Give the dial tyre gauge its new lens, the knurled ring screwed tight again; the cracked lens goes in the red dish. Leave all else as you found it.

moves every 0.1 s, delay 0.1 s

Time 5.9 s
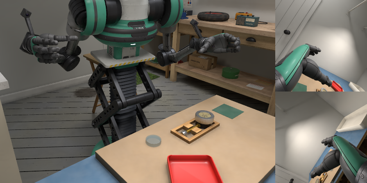C525 R452536418597490479479496402096t515488623i521606624m504606625r487607622l472604602e419581527 L576547452464506407416541536096t515512623i521394624m504394625r487393622l472396602e549592577

hold
B502495496
L500500500 B507484484
B514469470
B518457460
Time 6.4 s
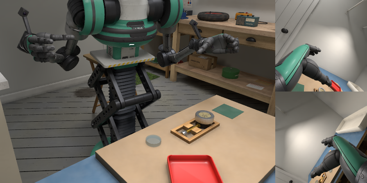C525 R447535417597490476476495403096t515488623i521606624m504606625r487607622l472604602e417581526 L572547447461506408417541538096t515512623i521394624m504394625r487393622l472396602e548592573

B520452456
B519455457
B516464465
B510477478
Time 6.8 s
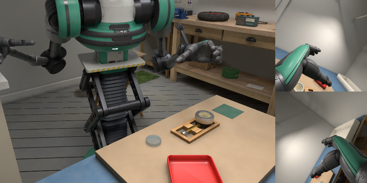C525 R422537405594490466466497406096t515488623i521606624m504606625r487607622l472604602e405581519 L549547421451507413422541547096t515512623i521394624m504394625r487393622l472396602e540592550

hold
hold
hold
hold
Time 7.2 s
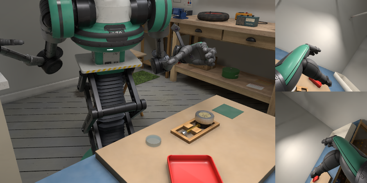C525 R414536404592490463462496408096t515488623i521606624m504606625r487607622l472604602e401581517 L542547415448506415424541550096t515512623i521394624m504394625r487393622l472396602e537592543

R498501498
hold
hold
hold
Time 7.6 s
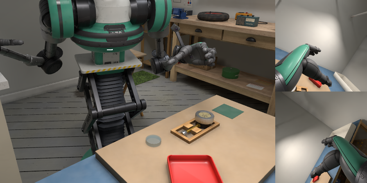C525 R414536403592490463462496408096t515488623i521606624m504606625r487607622l472604602e401581517 L542547415448507415424541550096t515512623i521394624m504394625r487393622l472396602e537592543

L503500495507500496500
L505501488515500491500
L508503481523501485500
L512507478527501481500
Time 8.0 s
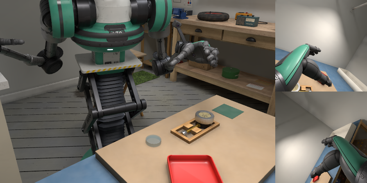C525 R414536403592490463462496408096t515488623i521606624m504606625r487607622l472604602e401581517 L543548413448518416426541554096t515512623i521394624m504394625r487393622l472396602e539593538

L515510480526504476500
L514512484523508472500
L513514490518513469500
L511514495513518469500
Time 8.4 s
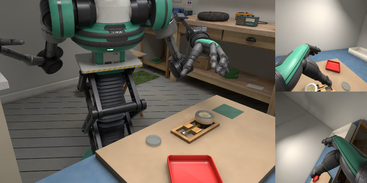C525 R414536403592490463462496408096t515488623i521606624m504606625r487607622l472604602e401581517 L549554404460565436448542575096t515512623i521394624m504394625r487393622l472396602e559588521

L508514498509523471500
L506513499506527474500
L505512500504530476500e530471497
L504511500503532478500e522476493
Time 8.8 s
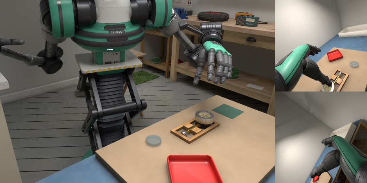C525 R414536403592490463462496408096t515488623i521606624m504606625r487607622l472604602e401581517 L554561404473586456495544589096t515512623i521394624m504394625r487393622l472396602e579575519

L503510501502533481500
L503509501501534483500
L503510500501535484500
L502509500501535485500
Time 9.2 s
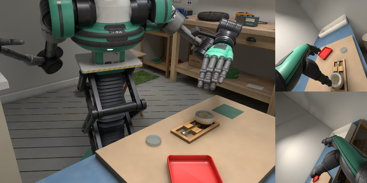C525 R414536403592490463462496408096t515488623i521606624m504606625r487607622l472604602e401581517 L555565405480593468542537583096t515512623i521394624m504394625r487393622l472396602e587566514

L501509500501536486500
L501508500502536487500
L501508500502536488500
L502507500502537489500
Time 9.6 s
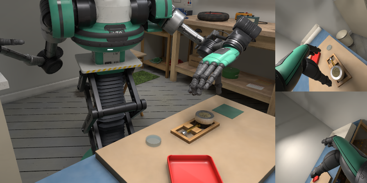C525 R414536403592490463462496408096t515488623i521606624m504606625r487607622l472604602e401581517 L556569405487597480587521544096t515512623i521394624m504394625r487393622l472396602e587561501

L502508500502537490500
L501507499502537491500
L500507499502537492500e492474466
L500507499502538492500e494467469
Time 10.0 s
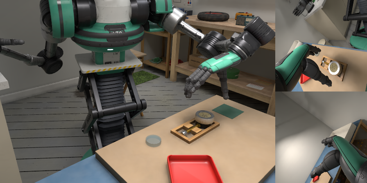C525 R414536403592490463462496408096t515488623i521606624m504606625r487607622l472604602e401581517 L557572406491599487600509500096t515512623i521394624m504394625r487393622l472396602e583554486

L501507500503537493500e493465470
L500507499503536494500e489466471
L500506499503534496500e486469474
L500505499503531497500e486467477
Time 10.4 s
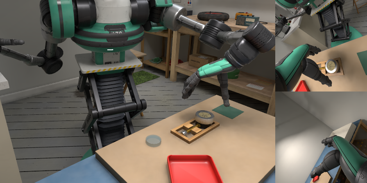C525 R414536403592490463462496408096t515488623i521606624m504606625r487607622l472604602e401581517 L557575406496600494586500448096t515512623i521394624m504394625r487393622l472396602e579540473

L500505500503527497500e487468481
L501504500502523497500e487472485
L500504500502519498500e487478488
L500503500501515499500e489484489
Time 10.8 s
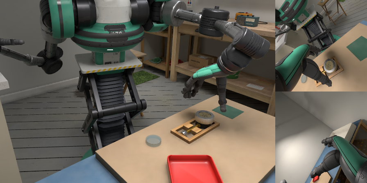C525 R414536403592490463462496408096t515488623i521606624m504606625r487607622l472604602e401581517 L558577406499600499555500417096t515512623i521394624m504394625r487393622l472396602e573527465

L500502500501509500500
hold
hold
hold
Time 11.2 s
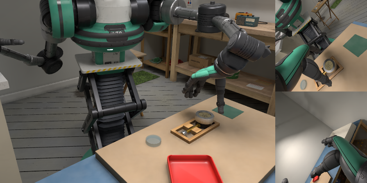C525 R414536403592490463462496408096t515488623i521606624m504606625r487607622l472604602e401581517 L558578406499600500546500411096t515512623i521394624m504394625r487393622l472396602e570523463

L500506501t500498501i500502501m500503500r500503500l500502501
L501512501t500492501i500508501m500508500r500508500l500506503
L501518501t500489501i500511501m500512500r500512500l500508504
L501520501t500488500i500513500m500512500r500512500
L500519501t500488500i500511500m500512500r500512500l500505502
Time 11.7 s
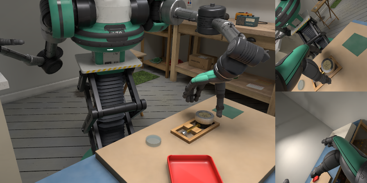C525 R414536403592490463462496408096t515488623i521606624m504606625r487607622l472604602e401581517 L558582406499600500546500411087t515504624i521403626m504402625r488401622l472401605e570526463

L500517501t500487500i500512500m500512500r500512500l501507503
L500514500t500486500i500512500m500512500r500512500l501512503
L500510500t500494500i500507500r500507500l500512502
L500505500t500492500m500501500r500504500l500509500
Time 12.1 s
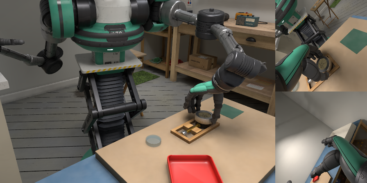C525 R414536403592490463462496408096t515488623i521606624m504606625r487607622l472604602e401581517 L558590406499600500546500411056t515489624i521418626m504417625r488417622l473411609e569529463

Lt501478497i500509499m500502499
Lt502465491i499516497m500506498
Lt503465491i499518497m500508498
Lt503464490i499522496m500512498r500503500l500502500
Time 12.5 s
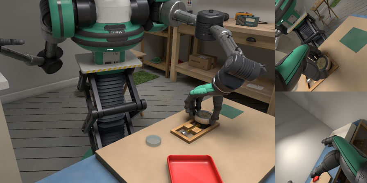C525 R414536403592490463462496408096t515488623i521606624m504606625r487607622l472604602e401581517 L558591406500600500546500411052t515486624i521419625m504419625r488421622l473420609e569530462

Lr500504500l500503500
Lm501512498
Lt503466490m501511498
Lt502468492i499520497m501510498
Lt502470492i499519497
L499500501500499500500t502472493i499518497m501509498e501497501
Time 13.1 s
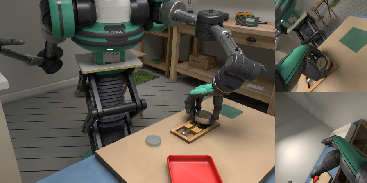C525 R414536403592490463462496408096t515488623i521606624m504606625r487607622l472604602e401581517 L558591406500600500546500411050t515484624i521419625m504420625r488425622l473423609e569530462

L499500501500496500500t501474494i500517498e503497502
L500500501500491500500i500516498m500508499
L500500501500486500500t502474495
L499500501500480500500t503475495
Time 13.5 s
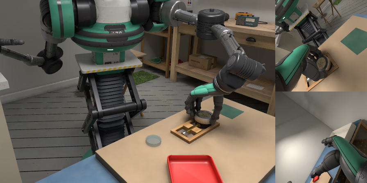C525 R414536403592490463462496408096t515488623i521606624m504606625r487607622l472604602e401581517 L559591406500600500553500416051t513485624i522419625m504419625r488425622l473423609e570529463

L499500501500472500500t506475495i498515498
L498500500500463500500e524502522
L498500500500455500500t509475495i497514498
L499500500500449500500e535500540
